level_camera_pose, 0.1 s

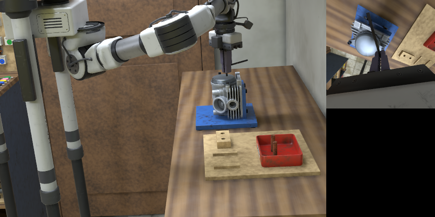R 169 467 1710, 0 100 0, 56 0 -83, 4. Base. Camera 657, -3 32 95, 100 8 0
R542617677500600500556500417004 B500500500

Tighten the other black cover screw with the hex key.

R542615682500600500589500455000
